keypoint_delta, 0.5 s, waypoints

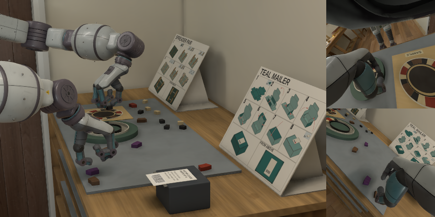R -199 558 1444, 0 100 1, 82 -1 57, 14, tips 24 34 133, 26 82 135, 9 54 93. L -216 542 1984, 6 100 5, 77 -8 64, 7, tips 24 -37 133, 27 -74 135, 9 -55 81. Base. Camera 1506, -1 27 96, 100 2 0

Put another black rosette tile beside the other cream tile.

R501515463504500503500500494t500500500m500500500 L451509414509501477511500506t500497499i500503499m500500500 B500500500
